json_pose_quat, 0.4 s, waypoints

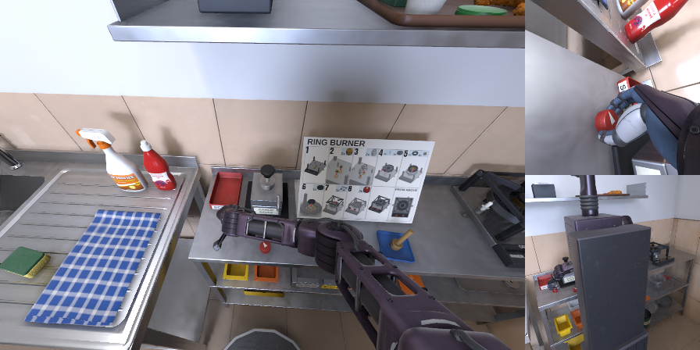R 491 139 17, 17 -17 -97, 71 71 0, 34, tips 13 16 105, 20 62 106, 5 62 105, -8 34 55, -18 33 50. Base. Camera 130 3 681, 67 4 -74, 5 -100 0
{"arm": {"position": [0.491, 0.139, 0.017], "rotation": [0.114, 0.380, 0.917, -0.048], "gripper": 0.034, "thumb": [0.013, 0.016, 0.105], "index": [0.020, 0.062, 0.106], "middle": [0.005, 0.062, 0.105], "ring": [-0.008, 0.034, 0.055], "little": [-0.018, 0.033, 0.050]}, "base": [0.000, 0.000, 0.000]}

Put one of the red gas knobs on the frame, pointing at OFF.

{"arm": {"position": [0.491, 0.139, 0.018], "gripper": 0.017, "thumb": [0.014, 0.034, 0.101], "index": [0.019, 0.055, 0.104], "middle": [0.005, 0.054, 0.103], "ring": [-0.008, 0.034, 0.053], "little": [-0.018, 0.033, 0.048]}}
